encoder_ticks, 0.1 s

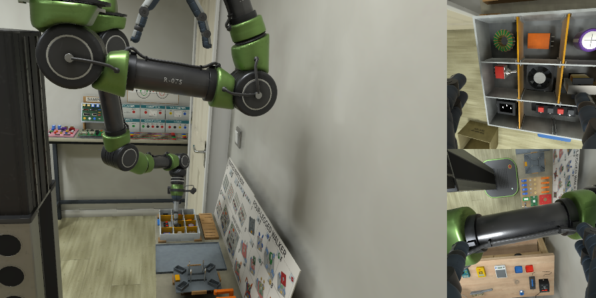R joints -4 76 129 -3 115 2, 273 -203 1619, 0 0 -100, 100 0 0, 126, tips 0 -75 146, 12 74 147, -12 74 147. L joints 46 4 75 18 -100 38, 351 475 859, 2 20 -98, -10 -97 -20, 126, tips 0 76 145, 12 -74 146, -12 -74 147. Torso joints 829. Base. Camera 235 -981 1625, 20 93 -30, 98 -18 8
2003,2911,3518,2017,3356,2069,126,0,-75,146,12,74,147,-12,74,147,2568,2089,2898,2249,905,2485,126,0,76,145,12,-74,146,-12,-74,147,829,0,0,2048

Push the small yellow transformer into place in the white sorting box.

2003,2912,3517,2016,3356,2069,126,0,-75,146,12,74,147,-12,74,147,2552,2094,2888,2232,911,2466,126,0,74,146,12,-74,147,-12,-74,147,829,0,0,2048
